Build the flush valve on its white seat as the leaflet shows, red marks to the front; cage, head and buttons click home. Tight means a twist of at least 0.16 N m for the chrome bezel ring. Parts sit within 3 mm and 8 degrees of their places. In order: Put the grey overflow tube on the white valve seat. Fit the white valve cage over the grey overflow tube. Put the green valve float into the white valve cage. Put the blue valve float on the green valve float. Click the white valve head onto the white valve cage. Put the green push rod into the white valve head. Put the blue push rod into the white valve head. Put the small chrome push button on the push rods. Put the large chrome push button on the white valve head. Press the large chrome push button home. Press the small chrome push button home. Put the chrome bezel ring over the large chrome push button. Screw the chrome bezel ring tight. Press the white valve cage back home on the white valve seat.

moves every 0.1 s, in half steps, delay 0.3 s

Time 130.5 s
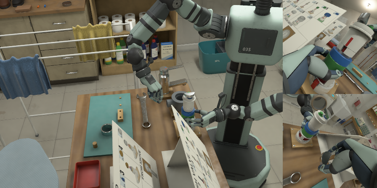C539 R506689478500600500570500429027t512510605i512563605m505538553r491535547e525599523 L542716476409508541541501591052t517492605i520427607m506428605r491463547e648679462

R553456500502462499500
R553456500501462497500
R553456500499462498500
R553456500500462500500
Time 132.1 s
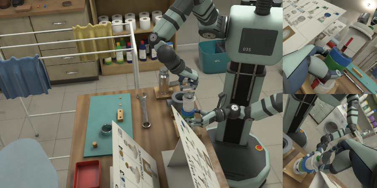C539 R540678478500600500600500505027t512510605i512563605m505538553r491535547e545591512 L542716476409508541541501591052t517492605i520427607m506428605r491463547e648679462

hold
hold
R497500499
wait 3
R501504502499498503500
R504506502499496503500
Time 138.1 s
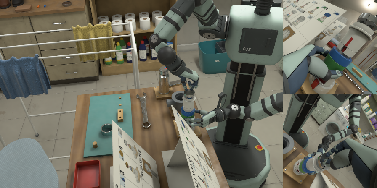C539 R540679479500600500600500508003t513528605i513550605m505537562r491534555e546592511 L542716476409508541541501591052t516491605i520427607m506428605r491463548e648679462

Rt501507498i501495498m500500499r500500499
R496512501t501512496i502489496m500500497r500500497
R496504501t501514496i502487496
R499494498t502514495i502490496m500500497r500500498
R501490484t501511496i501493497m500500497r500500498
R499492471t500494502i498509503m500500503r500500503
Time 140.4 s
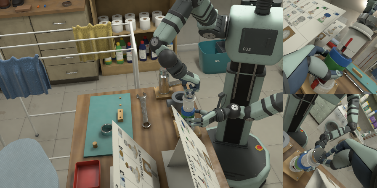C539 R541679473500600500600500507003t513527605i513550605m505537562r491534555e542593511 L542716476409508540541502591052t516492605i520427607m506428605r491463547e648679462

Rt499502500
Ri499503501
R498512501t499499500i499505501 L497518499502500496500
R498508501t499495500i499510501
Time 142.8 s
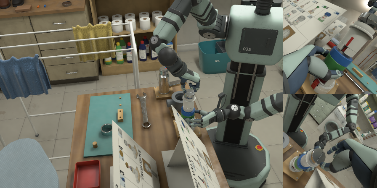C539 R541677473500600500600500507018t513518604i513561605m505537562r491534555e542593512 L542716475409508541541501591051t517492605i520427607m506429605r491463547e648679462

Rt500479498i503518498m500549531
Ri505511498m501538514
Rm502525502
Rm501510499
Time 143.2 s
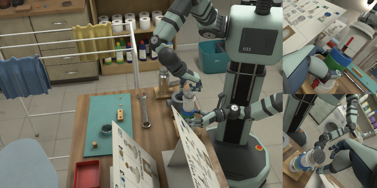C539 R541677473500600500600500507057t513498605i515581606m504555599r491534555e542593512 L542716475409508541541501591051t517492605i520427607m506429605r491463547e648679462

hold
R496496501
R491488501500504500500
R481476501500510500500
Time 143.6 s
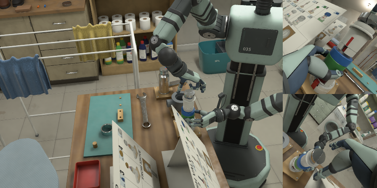C539 R541677473500600500600500507081t512490603i520588605m505589606r491534555e542593512 L542716475409508541541501591051t517492605i520427607m506429605r491463547e648679462

R467464501500520500500
R452466501499528498500t500503501i500497501m500497500
R443482503500532500500t500504501i500498501m500498500
R439504503500536500500t500517503i500491502m500491501r500500498
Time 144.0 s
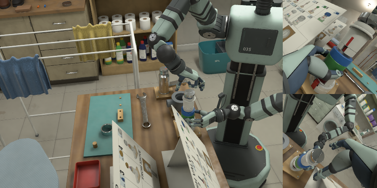C539 R538673473500600500600500502081t512490603i520588605m505590605r491534555e541592515 L542716475409508541541501591051t516492605i520428607m507429605r491463547e647679462

R438524502500538500500t500501500i500498500m500498500r501500500
R438536502500538500500t500506501i500499500m500497500
R435540501500538500500t500494499i500503499m500501499r500500501
R436538503500538500500
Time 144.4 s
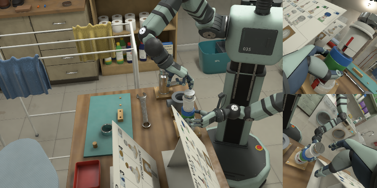C539 R529670473500600500598500481076t512496605i520584606m505586606r491534555e534591521 L542716475409508541541501591051t516492605i520428607m507429605r491463547e648679462

R436538503500538500500m500501500
R438538502500538500500
R438538502500538500500
R438538502500538500500
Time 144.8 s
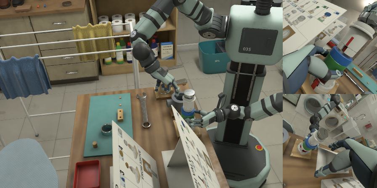C539 R514679474500600500588500452077t512495605i520584605m505584605r492534555e528596523 L541716475409508541541501591051t516492605i520428607m507429605r491463547e648679462

R436538503501538502500
R439538503499536503500
R439538503498536501500
R439538503500538500500
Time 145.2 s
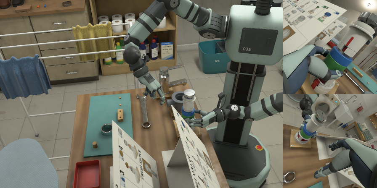C539 R502686474501600500572500430078t512494605i520584605m505585605r492534555e522601526 L541716475409508541541501591051t516492605i520428607m507429605r491463547e648679462

R438538502500538500500
R440538501500538500500
R438538502500538500500
R438538502500538500500
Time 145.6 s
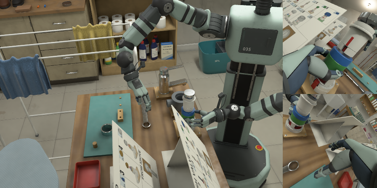C539 R489694475500600500550500414078t512494605i520584605m505585605r492534555e517606528 L541716475409508541541501591051t516492605i520428607m507429605r491463547e648679462

R438538502498538501500
R438538502499538503500
R438538502501536502500
R438538502500538500500
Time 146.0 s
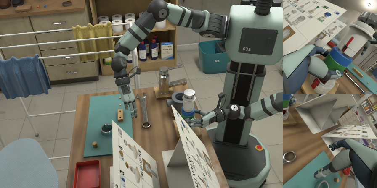C539 R476702475501600500525500403078t512494605i520584605m505585605r492534555e512613530 L541716475409508541541501591051t516492605i520428607m507429605r491463547e648679462

R438538502500538500500
R441538502500538500500
R441538502499538503500
R442536501499536503500
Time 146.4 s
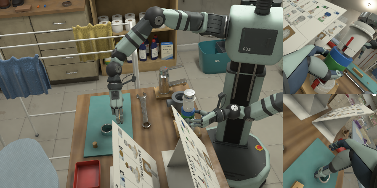C539 R465708475501600500501500400078t512494605i520584605m505585605r492534555e508621530 L541716475409508541541501591051t516492605i520428607m507429605r491463547e648679462

R448532502500532500500
R460526501500524500500
R473516499500516500500
R487508499498508501500
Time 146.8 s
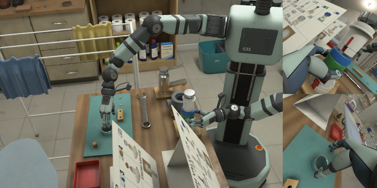C539 R451717476500600500472500404078t512494605i520584605m505585605r492534555e506630530 L541716475409508541541501591051t516492605i520428607m507429605r491463547e648679462

R494504499
hold
hold
hold
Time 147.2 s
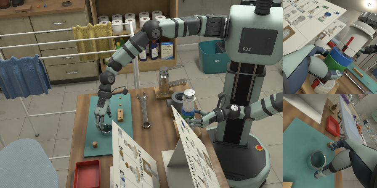C539 R447720476500600499462500407078t512494605i520584605m505585605r492534555e505635530 L541716475409508541541501591051t516492605i520428607m507429605r491463547e648679462

hold
hold
R502500499
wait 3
R502512499
R501524497t500501500i500498500m500499500
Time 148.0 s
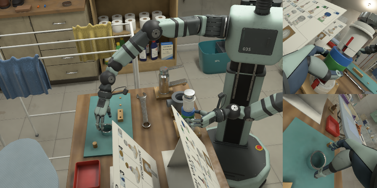C539 R447720476500600499462499407078t512494605i520584605m505585605r492534555e505635530 L541716475409508541541501591051t516492605i520428607m507429605r491463547e648679462

R501538497t500504500i500495500m500495500
R499546498t500504500
R500542500t500504500i500496500m500495500
R500528500t500504500i500495500m500495500
R499514498500500500500m500495500
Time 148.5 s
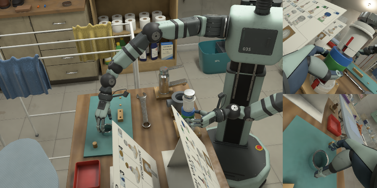C539 R447724475500600500462500407074t512496605i519582605m505583605r492534555e505639529 L541716475409508540541501591051t515492605i520428607m507429605r491463547e648679462

Rt500503500i500496500m500495500
Rt500503500i500496500m500495500
Rt500503500i500495500m500495500
Rt500503500i501495500m500495500
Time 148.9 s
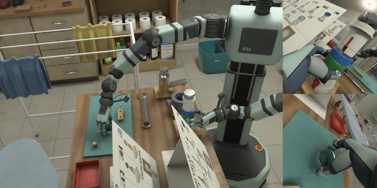C539 R447730476500600500462500407062t513501605i519576605m505576605r492534555e505645528 L541716475409509540541501591051t515492605i520428607m507429605r491463547e648679462

Rt500503500i501495500m500495500
Rt500499500i501500500m500499500
Rt500505500i499499500m500499500
Rt501510500i499497500m500497499r500500498
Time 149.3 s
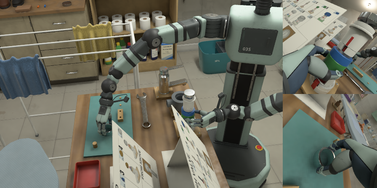C539 R447730475500600500462500407054t513503605i520571605m505570605r492534555e505645528 L541716475409508540541501591051t515492605i520428607m507429605r491463547e648679462

Rt501513500i499495500m500496499
R500498500t500511500m500495499r500500497
R500488500t500511500i500493500m500494499
R502476499r500500498
R512454499500492500500r500500498
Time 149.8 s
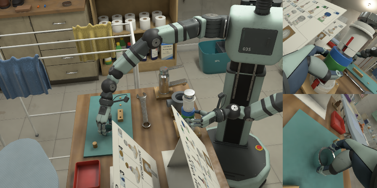C539 R447730475500600500462500407053t513505605i520570605m505570605r492534554e505645528 L541716475409508540541501591051t515492605i520428607m507429605r491463547e648679462

R526440499500484500500r500500498
R543440499500472500500
R556452500502464499500i499494499r500501498
R562460501502460499500
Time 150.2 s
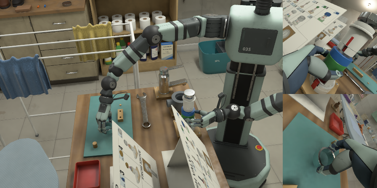C539 R448725475500600500464500407052t513505605i520570606m505569605r492534551e505639529 L541716475409508540541501591051t515493605i520428607m507429605r491463547e648679462

R563460500500460500500
R563460500500460500500r500501498
R563460500502460499500
R562460501502460499500
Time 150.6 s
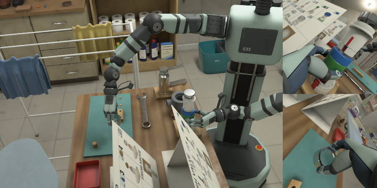C539 R458714475500600500487500401052t513505605i520570605m505569605r492535549e507626530 L541716475409508541541501591051t515493605i520428607m507429605r491463547e648679462

R562460501501460497500
R562460498501460497500
R562460498500460500500
R563460500500460500500
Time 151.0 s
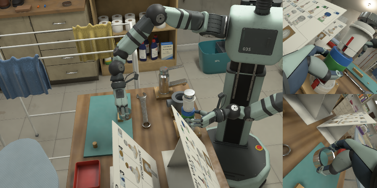C539 R472706476499600500515500401052t513505605i520570605m505569605r492536547e510617529 L541716475409508541541501591051t515493605i520428607m507429605r491463547e648679462

R563460500501460497500
R562460501501460497500
R560460499500460500500
R560460499500460500500
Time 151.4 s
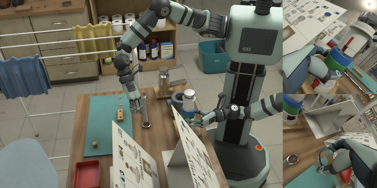C539 R485697476499600500543500410052t513505605i520570605m505569605r492536547e515609528 L541716475409508541541501591051t515492605i520428607m507429605r491463547e648679462

R563460500502460499500
R562460501502460499500
R560460499500460500500
R560460499499460498500
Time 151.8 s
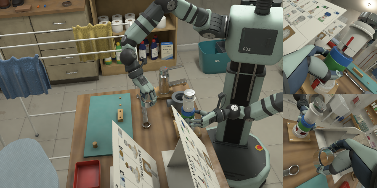C539 R498689476499600500567500426052t513505605i520570605m505569605r492536547e520602526 L541716475409508541541501591051t515492605i520428607m507429605r491463547e648679462

R562460498501460497500
R562460501502462499500
R562462501500462500500
R563460500500460500500
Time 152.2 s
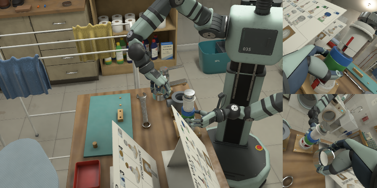C539 R511680476499600500586500448052t513505605i520570605m505569605r492536547e527596524 L541716475409508541541501591051t515492605i520428607m507429605r491463547e648679462

R560460499502460499500
R560460499502460499500e522484504
R559464501502462499500
R552480501499466498500
